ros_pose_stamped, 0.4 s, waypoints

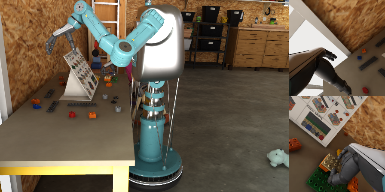R 321 -370 758, 1 6 -100, 100 -5 1, 23, tips 17 20 107, 17 73 108, 6 43 72. L 501 328 1041, 0 0 -100, -100 -8 0, 96, tips 15 12 123, 21 -106 124, 4 -106 125. Base. Camera 222 1543 1223, -10 -95 -31, -100 9 5
right_pose: {position: {x: 0.3214, y: -0.3704, z: 0.7581}, orientation: {x: -0.723, y: -0.690, z: -0.023, w: 0.018}}
right_gripper: {position: 0.0228}
right_thumb: {thumb_x: 0.0168, thumb_y: 0.0204, thumb_z: 0.1068}
right_index: {index_x: 0.0166, index_y: 0.0735, index_z: 0.1080}
right_middle: {middle_x: 0.0061, middle_y: 0.0430, middle_z: 0.0716}
left_pose: {position: {x: 0.5008, y: 0.3284, z: 1.0408}, orientation: {x: -0.735, y: 0.678, z: 0.000, w: 0.002}}
left_gripper: {position: 0.0960}
left_thumb: {thumb_x: 0.0151, thumb_y: 0.0120, thumb_z: 0.1231}
left_index: {index_x: 0.0212, index_y: -0.1057, index_z: 0.1242}
left_middle: {middle_x: 0.0041, middle_y: -0.1062, middle_z: 0.1253}
base: {forward: 0.0000, left: 0.0000, turn_left: 0.000}

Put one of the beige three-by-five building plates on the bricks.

right_pose: {position: {x: 0.3219, y: -0.3669, z: 0.7611}, orientation: {x: -0.723, y: -0.691, z: 0.000, w: 0.000}}
right_gripper: {position: 0.0083}
right_thumb: {thumb_x: 0.0172, thumb_y: 0.0302, thumb_z: 0.1062}
right_index: {index_x: 0.0176, index_y: 0.0615, index_z: 0.1081}
right_middle: {middle_x: 0.0059, middle_y: 0.0433, middle_z: 0.0746}
left_pose: {position: {x: 0.5006, y: 0.3280, z: 1.0409}, orientation: {x: -0.735, y: 0.678, z: 0.000, w: 0.002}}
